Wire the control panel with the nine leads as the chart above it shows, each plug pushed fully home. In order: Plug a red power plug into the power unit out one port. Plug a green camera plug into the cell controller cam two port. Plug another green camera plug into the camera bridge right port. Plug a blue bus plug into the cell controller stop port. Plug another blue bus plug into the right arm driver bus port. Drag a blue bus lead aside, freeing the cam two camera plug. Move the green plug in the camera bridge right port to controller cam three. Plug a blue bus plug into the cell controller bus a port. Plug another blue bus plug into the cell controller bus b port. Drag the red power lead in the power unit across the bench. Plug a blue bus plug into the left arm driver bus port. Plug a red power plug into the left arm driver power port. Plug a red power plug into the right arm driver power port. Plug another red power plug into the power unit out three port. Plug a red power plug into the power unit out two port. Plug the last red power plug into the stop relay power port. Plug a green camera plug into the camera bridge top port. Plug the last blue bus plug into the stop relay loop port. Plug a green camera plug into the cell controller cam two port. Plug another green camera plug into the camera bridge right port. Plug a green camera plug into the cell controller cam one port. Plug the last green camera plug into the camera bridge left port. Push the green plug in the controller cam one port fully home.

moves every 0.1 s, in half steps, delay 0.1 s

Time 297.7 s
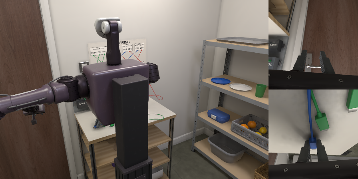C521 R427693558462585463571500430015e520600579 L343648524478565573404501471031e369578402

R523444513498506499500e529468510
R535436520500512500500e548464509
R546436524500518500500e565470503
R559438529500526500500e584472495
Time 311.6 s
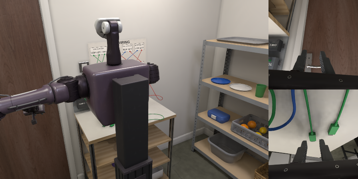C521 R441692566475584452589500454029e521596580 L343647524478565573404501470031e369578402

R499520493
R500512496
R500506496
hold
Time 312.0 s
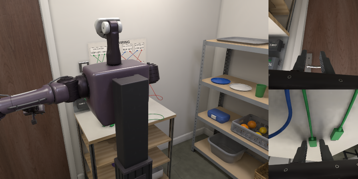C521 R441696565475584452589500454029e520598580 L343647524478565573404501470031e369578402

hold
R503498499500500500471
hold
hold
hold
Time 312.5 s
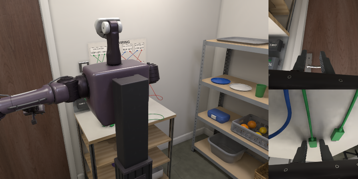C521 R441697564475584452589500454029e520598580 L343647524478565573404501471031e369578402

hold
hold
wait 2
R503482502
R504466505
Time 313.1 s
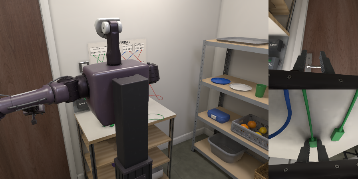C521 R441696564475584452589500454017e521597580 L343647524478565573404501471031e369578402

R505454507500504500500
R506450510500508500500
R503456515500516500500
R500464516500524500500e530486501
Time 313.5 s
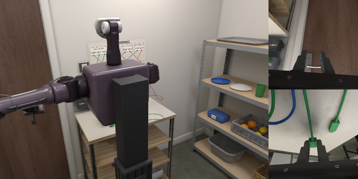C521 R441686567473584454586500450017e526593581 L343647524478565573404501471031e369578402

R497474517500530500500e531492499
R494482519500534500500
R494486519499538502500
R494484519499538502500
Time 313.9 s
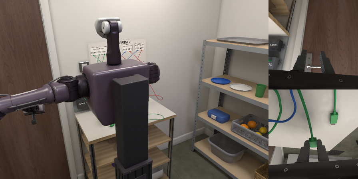C521 R440681571463584461572500431017e534593580 L343648524478565573404501471031e369578402

R495486520500538500500
R495486520500538500500
R494486519500538500500
R494486519500538500500
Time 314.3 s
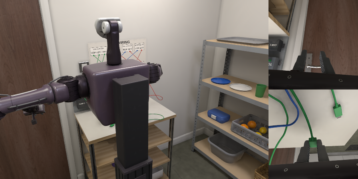C521 R438679576453584474549500413017e540594579 L343647524478565573404501471031e369578402

R494484519500538500500
R496486519500536500500
R495486520502536501500e508500498
R494484519502538501500e503498499
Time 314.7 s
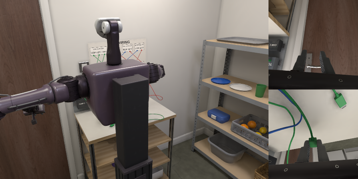C521 R436676580448584488522500403017e544595578 L343647524478565573404501471031e369578402

R494484519500538500500
R494486519500538500500
R494486519500538500500
R493486521500538500500
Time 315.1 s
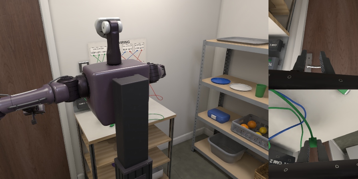C521 R434673585447584504493500400017e544595577 L343647524478565573404501470031e369578402

R492490523500536500500
R488492525500536500500
R486496529500538500500
R484498532500538500500e461504508
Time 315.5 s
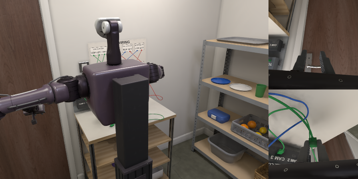C521 R431671590450585518465499406017e540597578 L343647524478565573404501470031e369578402

R483500534500538500500e454502508
R480500535501538498500
R480502535501538498500
R481502533500538500500
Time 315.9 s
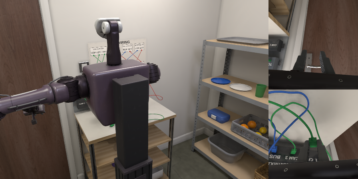C521 R427671598458585532440500420017e529598579 L343647524478565573404501471031e369578402

R481502533500536500500
R480504535502534501500
R476508535502532501500
R470514533500526500500
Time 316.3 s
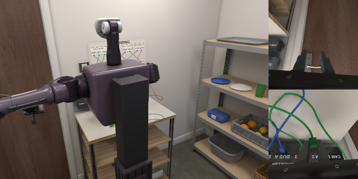C521 R421672606468585542420500440017e518601578 L343647524478565573404501470031e369578402

R464518530500518500500
R461520528500512500500
R460518521502508501500e442502485
R463514513e446498485
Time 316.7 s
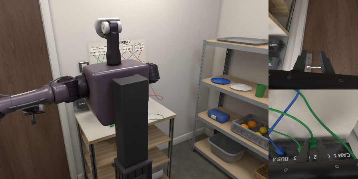C521 R413677612474585546413500451017e505603575 L343647524478565573404501470031e369578402

R468508507
R477504503
R490500501
hold
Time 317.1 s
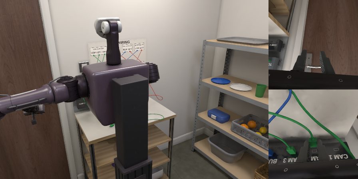C521 R406679614474585546413500451017e499603574 L343648524478565573404501470031e369578402

hold
R498496508499502502500
R495496518
R494498519498502499500
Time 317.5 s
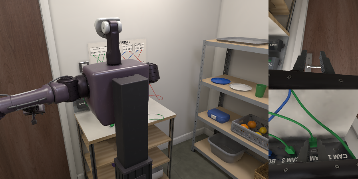C521 R405679615474585546412499452017e497602573 L343647524478565573404501471031e369578402

R496498516
R498498512
R500498509
R498498508
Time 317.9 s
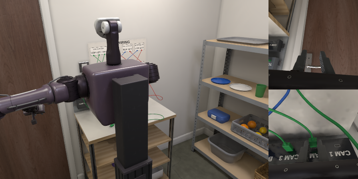C521 R404679619475585546412500453017e494602572 L343648524478565573404501471031e369578402

R497498510
R496496511
R494498515
R492498518
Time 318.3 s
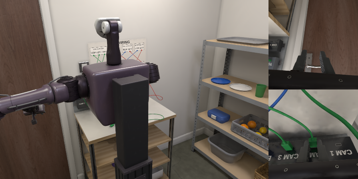C521 R403679620475586545412500452017e492602571 L343647524478565573404500471031e369578402

R492498518
hold
hold
hold
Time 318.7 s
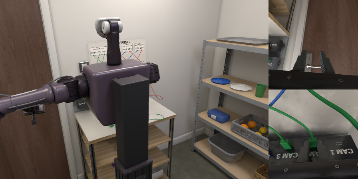C521 R402679622476586545412500452017e490601570 L343647524478565573404501470031e369578402

R501498503
R505496496
R506496494
hold
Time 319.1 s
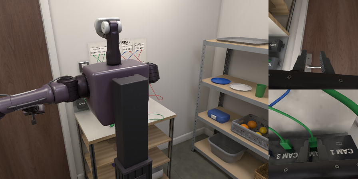C521 R402679622475585546412500453017e493602571 L343648525478565573404501471031e369578402

hold
hold
hold
R505496496500500500514
hold
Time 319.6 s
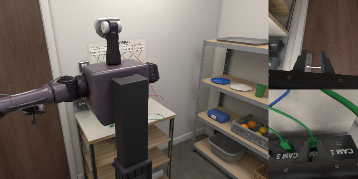C521 R402679622475585546412500453017e493602571 L343648524478565573404501471031e370578402

hold
hold
hold
hold
R504498498
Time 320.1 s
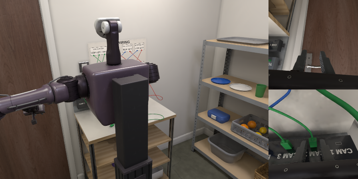C521 R403679621475585546412500453031e493602571 L343647524478565573404501471031e369578402

R510488487
R518474476
R531460462e536490518
R540450454e544486520
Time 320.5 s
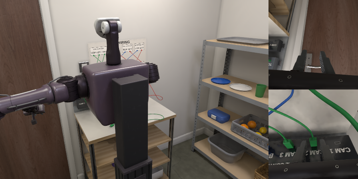C521 R405675617475585546412500453031e499601574 L343648524478565573404501471031e369578402

R548444447500498500500e549488519
R551446446500494500500e555492517
R552456449500488500500e557496514
R551470451500480500500e560494511
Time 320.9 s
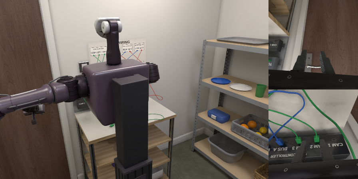C521 R415664606473585546414499449031e512599578 L343648524478565573404501471031e369578402

R549484454500472500500
R544494458500466500500
R543498457498462499500
R543500457498462499500
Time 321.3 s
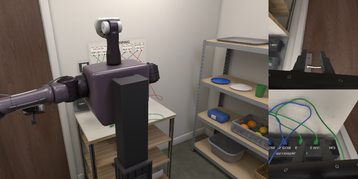C521 R425661597463584539427500432031e528598580 L343647524478565573404501471031e369578402

R542500459500462500500
R541500461500462500500
R538504466500462500500
R533508470500462500500
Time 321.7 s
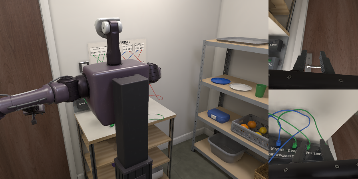C521 R434661588454585527450500414031e542597578 L343647524478565573404501471031e369578402

R530510476500462500500e543488490
R527512481500462500500
R523514483500462500500
R523516483498462499500
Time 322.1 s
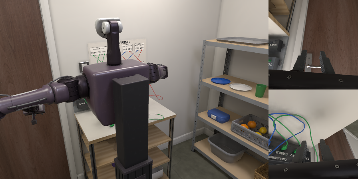C521 R440664583449585513477500403031e551595575 L343647524478565573404501471031e369578402

R525514484498462499500
R525514484500462500500
R523516483500462500500
R524516482500462500500
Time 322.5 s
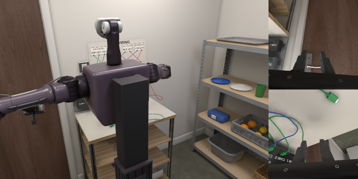C521 R444667580447585497506500400031e554595574 L343647524478565573404501471031e369578402

R523516483500462500500
R523516483500462500500
R523514483500462500500
R523514483501462498500
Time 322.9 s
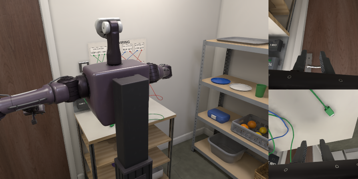C521 R449671577451585482535500406031e555594574 L343647524478565573404501471031e369578402

R523514483501462498500e483492509
R523514483500462500500
R523516483500462500500
R523516483501464498500
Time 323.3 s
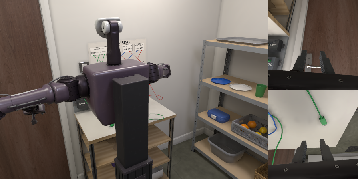C521 R454674573458585469560500420031e551593575 L343647524478565573404501470031e369578402

R521518484500466500500
R519522483500468500500
R513530485501476498500
R506534485500484500500
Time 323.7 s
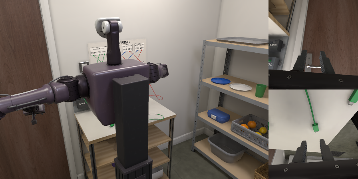C521 R458679570468586460578500438031e547594577 L343647524478565573404501471031e369578402

R502534488500490500500
R499528493
R500516496
hold
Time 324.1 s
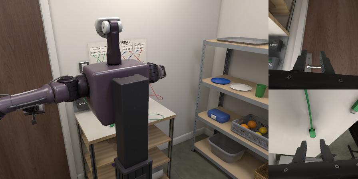C521 R458686568471586458582500443031e544597577 L343647524478565573404501470031e369578402

hold
hold
R500508496
R496518491497500501500
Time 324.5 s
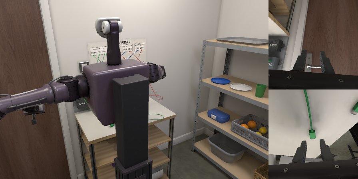C521 R458687567470586458582500443031e544597577 L343647524478565573404501470031e369578402

R492526486496500502500
R491530488498500503500
R493530489498500503500
R494526490
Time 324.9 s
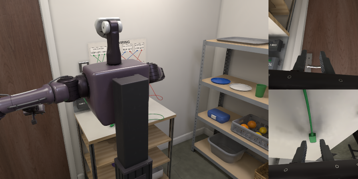C521 R456693565469584456582500443031e541601576 L343647524478565573404501470031e369578402

R497518494
R499512493
R502506497
R503502499
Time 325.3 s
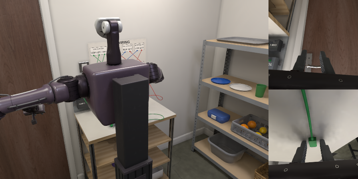C521 R455697564469584456582500443031e540603576 L343647524478565573404501471031e369578402

hold
R502498501500500500469
hold
hold
hold
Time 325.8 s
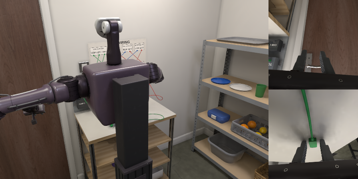C521 R455697564469584456582500443031e540603576 L343647524478565573404501470031e369578402

hold
hold
hold
hold
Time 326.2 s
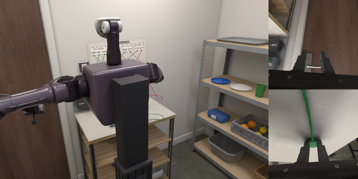C521 R455696564469584456582500443017e540603576 L343647524478565573404501471031e369578402

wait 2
R504484500
R505468503e506480506
R505454507500502500500
R504450509500506500500
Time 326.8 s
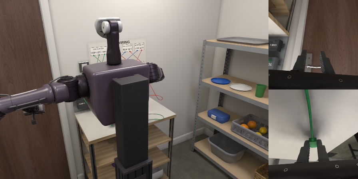C521 R455691565469584456582500442017e542599577 L343648524478565573404501471031e369578402

R498450515500514500500
R494454519500522500500
R492462523500530500500
R488468525500534500500
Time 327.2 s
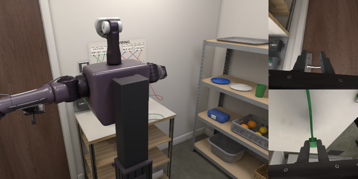C521 R454681569462584462571500430017e548596576 L343647524478565573404501471031e369578402

R485472526500536500500
R485472526500536500500
R485470526500536500500
R483470525500538500500
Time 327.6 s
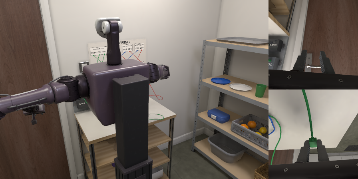C521 R450675575453584473549500413017e552595575 L343647524478565573404501471031e369578402

R485472526500538500500
R485472526500536500500
R485470526500536500500
R485470526500536500500e498490503
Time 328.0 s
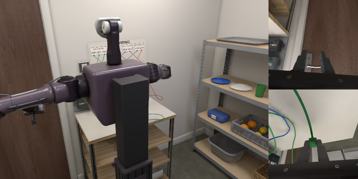C521 R446668581448585488523500403017e554595574 L343647524478565573404501471031e369578402

R485470526502536501500
R485472526502536501500
R484472528500536500500
R481474529500536500500
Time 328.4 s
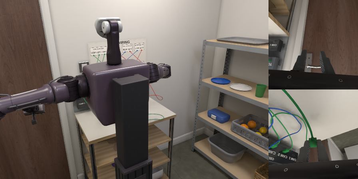C521 R442662587447585503495500400017e553594575 L343647524478565573404501471031e369578402

R481478529500536500500
R481478529500538500500
R481478529500538500500
R480480530500536500500
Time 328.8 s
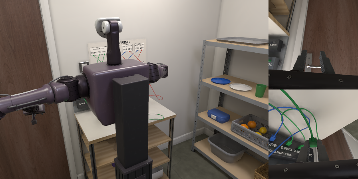C521 R438658594450585517467499406017e547594577 L343647524478565573404501470031e369578402

R479480532500536500500
R480480530501536498500
R480480528501536498500e450492515
R479480529502538501500e446490513
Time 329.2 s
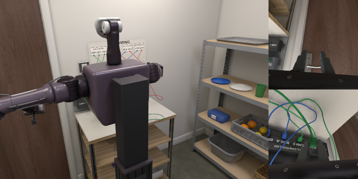C521 R433654601457585530443500418017e537593580 L343648524478565573404500470031e369578402

R480480530500538500500
R480480530500536500500
R480482530500534500500
R480482530500532500500
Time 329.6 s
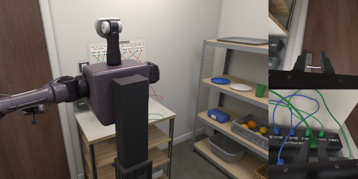C521 R427650608467585541422500437017e525592581 L343647524478565573404501470031e369578402

R479484534500526500500
R476486535502518501500
R476490535500512500500
R479492534500508500500
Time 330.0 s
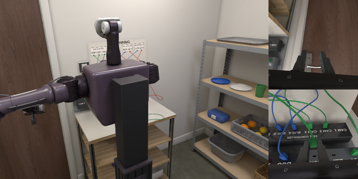C521 R422647615473585545414500450017e514590581 L343647524478565573404501470031e369578402

R481494529
R486496520
R494496510
hold
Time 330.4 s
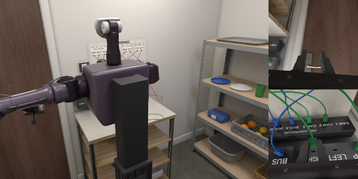C521 R418647620474585546413500451017e510589580 L343647524478565573404501470031e369578402

hold
R504498498500502500500
hold
hold
hold
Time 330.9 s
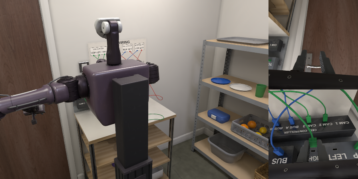C521 R418647620475585546412500452017e510589580 L343647524478565573404501470031e369578402

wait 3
R503500502
R501500510
R497498517
R495498520502500501500
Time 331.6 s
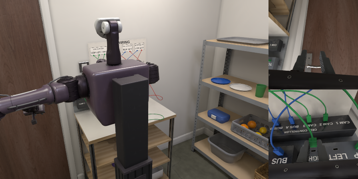C521 R418647622475585546412500452017e509589580 L343647524478565573404501471031e369578402

R495498520
R497498514
R498496508
R498498508
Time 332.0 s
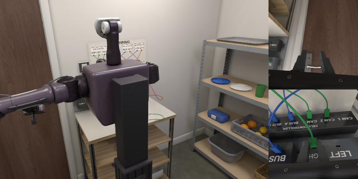C521 R416647626474585547412500452017e507588580 L343648524478565573404501471031e369578402

R497498510
R497500514
R495500518
R494500519502502501500
